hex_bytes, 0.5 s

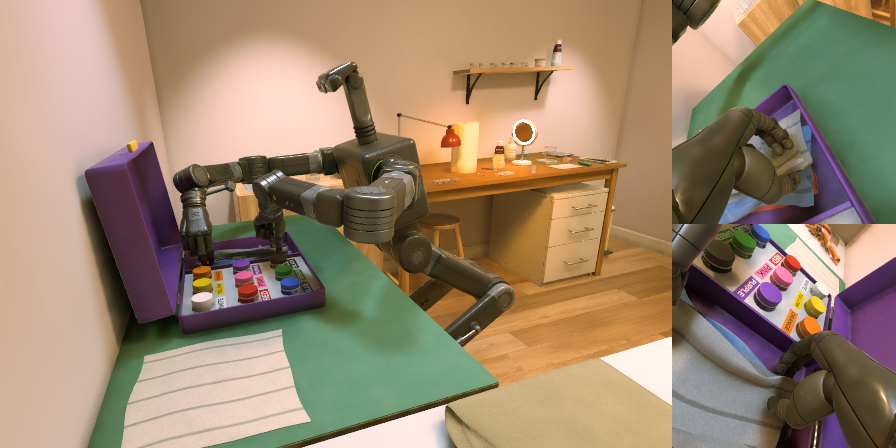R -360 398 981, 0 100 0, 31 0 -95, 29, tips 15 25 124, 23 68 125, 6 69 125, -10 41 62, -22 39 59. L -180 399 1033, 0 100 0, 31 0 -95, 28, tips 15 -25 124, 24 -68 125, 6 -68 125, -10 -41 62, -21 -39 57. Base. Camera 440, -1 31 95, 100 4 0

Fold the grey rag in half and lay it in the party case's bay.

80786E7FA800800800B3B8008008008008008008008008007F47FF81F80080080080E86A7FD800800800B378008008008008008008008008008008058197F580681C800800800
